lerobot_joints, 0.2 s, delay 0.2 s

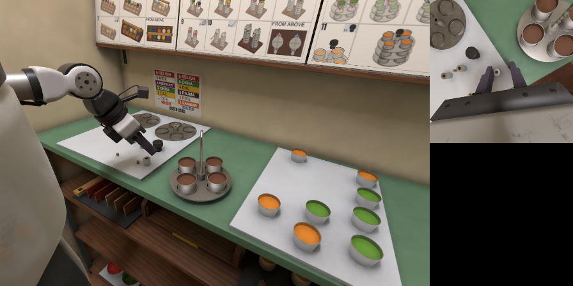R joints -110 95 89 121 80 56 11, 621 270 78, 50 -19 -84, -35 -94 0, 36. Torso joints 627. Camera 274 -114 364, 78 40 -48, 48 -88 5
{"j1.pos": -110.0, "j2.pos": 94.5, "j3.pos": 89.5, "j4.pos": 121.4, "j5.pos": 79.7, "j6.pos": 56.3, "j7.pos": 11.2, "grip.pos": 32, "t1.pos": 627.2}

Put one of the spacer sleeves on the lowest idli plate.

{"j1.pos": -109.6, "j2.pos": 93.3, "j3.pos": 90.8, "j4.pos": 118.7, "j5.pos": 80.1, "j6.pos": 56.1, "j7.pos": 14.0, "grip.pos": 32, "t1.pos": 627.3}
